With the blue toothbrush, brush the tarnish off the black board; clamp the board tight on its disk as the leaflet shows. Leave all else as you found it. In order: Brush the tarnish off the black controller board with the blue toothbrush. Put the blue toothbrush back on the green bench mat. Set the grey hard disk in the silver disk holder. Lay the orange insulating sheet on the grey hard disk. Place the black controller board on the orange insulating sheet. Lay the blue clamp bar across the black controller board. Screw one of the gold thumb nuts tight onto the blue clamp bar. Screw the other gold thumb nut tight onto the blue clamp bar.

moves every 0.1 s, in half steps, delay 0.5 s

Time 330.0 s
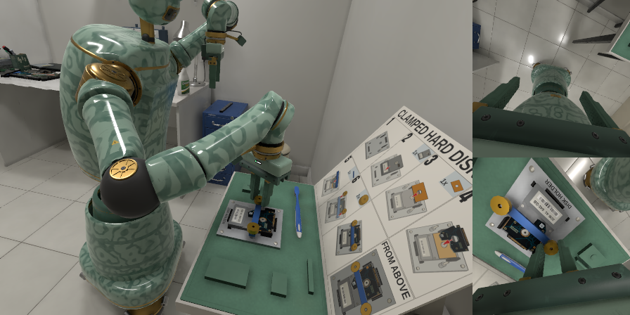C527 R522591369500600499436500577025e466555329 L486543470501600499496499400110e490490542

R500498500498612499500
R500498500500612500500
R497498501500612500500
R499498502500610500500
R499498502500610500500
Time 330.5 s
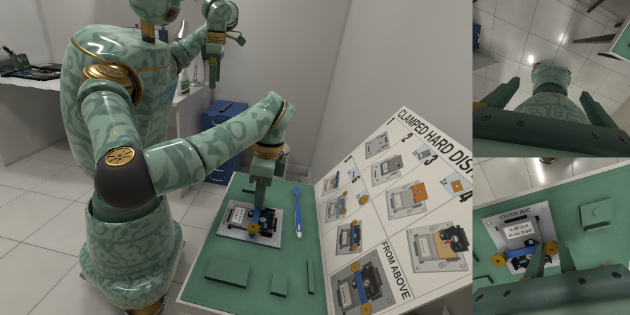C527 R522591369500600500534501594023e465550327 L486543470501600499496499400110e490490542

R500498500500612500500
R500498500500612500500
R500498500500612500500
R498498499500610500500
R498500499501610498500
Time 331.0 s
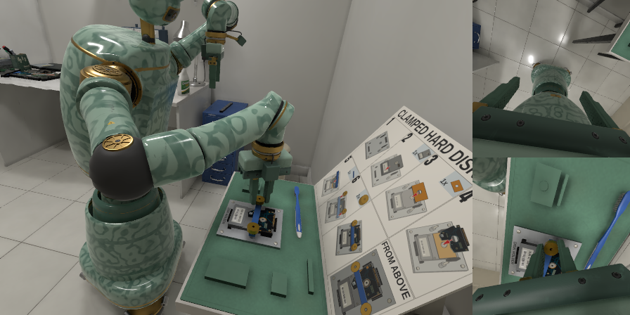C527 R522591369500600499598500518025e465544326 L486543470501600499496499400110e490490542

R498500499498604499500
R500498500500566500500
R500498500500524500500
hold
hold
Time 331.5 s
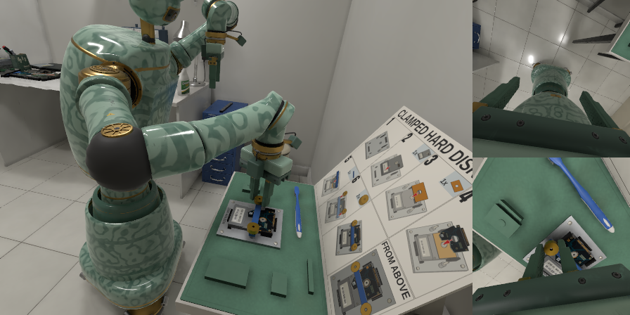C527 R522591369500600499566500425026e465540326 L486543470501600499496499400110e490490542

R499498502500518500500
R499498502500534500500
R499498502501542498500
R497498501501544498500
R497498501500544500500
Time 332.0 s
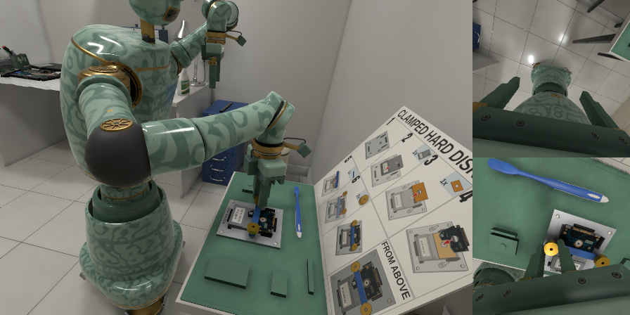C527 R522591369500600499531499405023e465539326 L486543470501600499496499400110e490490542

R500498500500542500500
R500498500500542500500
R498498499500542500500
R499498502500542500500
R500500500500538500500
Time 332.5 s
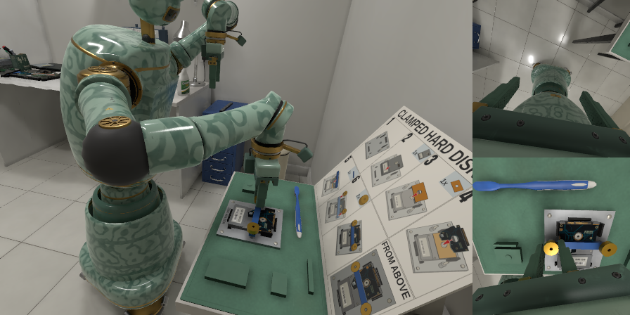C527 R522591369500600499499499400025e465538326 L486543470501600499496499400110e490490542

R499500502500522500500
hold
hold
R497498501500500500510
hold
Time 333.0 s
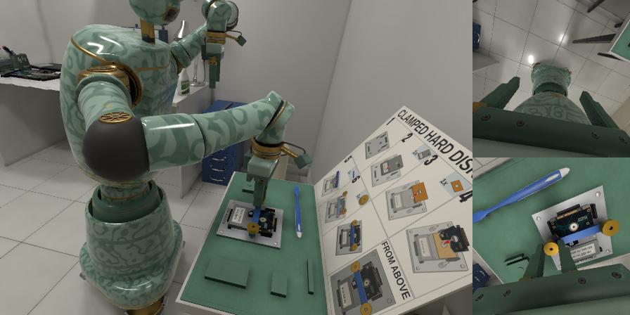C527 R522591369500600499460499408024e465536326 L486543470501600499496499400110e490490542

hold
R500500500
R500498500
R500488500
R497476501500500500540
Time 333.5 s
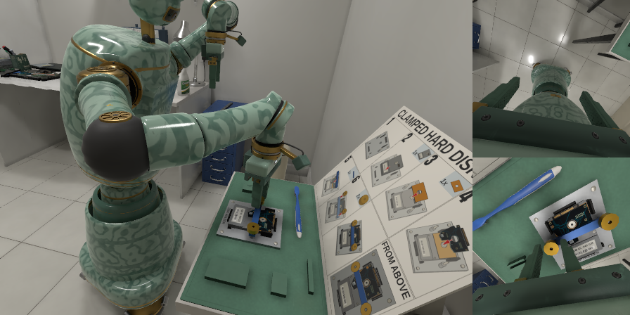C527 R522591369500600499455499411033e465536326 L486543470501600499496499400110e490490542

R493464500500500500540
R483452504500500500540
R465438507500500500517
R449426511
R441426513
R442432514
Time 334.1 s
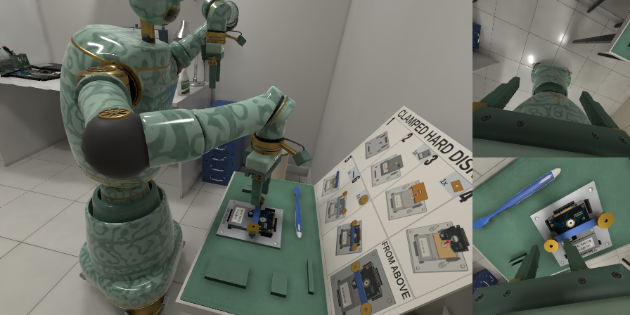C527 R521587370500600499455499411059e465535326 L486543470501600499496499400110e490490542

R454448509
R470466507499500502500
R485484502
R494494501
hold
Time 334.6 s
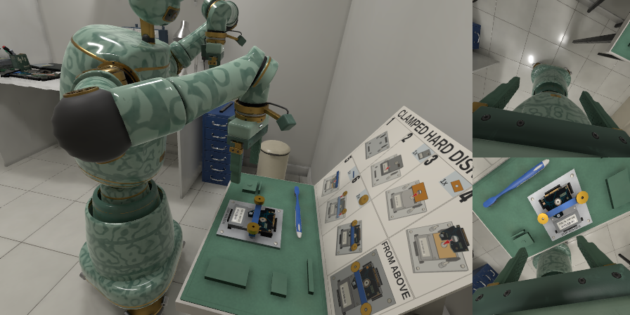C527 R510569372501600499455500411090e459528324 L486543470501600499496499400110e490490542

hold
hold
hold
hold
hold
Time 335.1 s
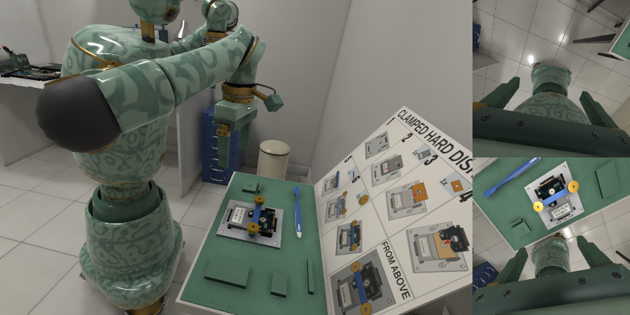C527 R505563373500600499455499411090e456524323 L486543470501600499496499400110e490490542

hold
hold
hold
hold
hold
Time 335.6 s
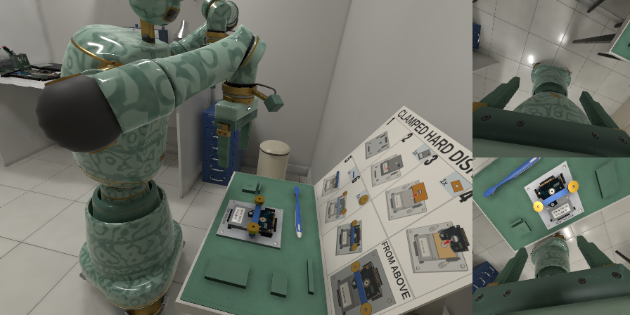C527 R505563373500600499455499411090e456524323 L486543470501600499496499400110e490490542

hold
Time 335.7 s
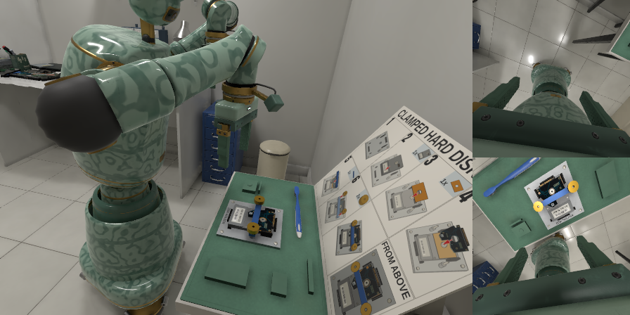C527 R505563373500600499455499411090e456524323 L486543470501600499496499400110e490490542

hold
hold
hold
hold
hold
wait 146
done
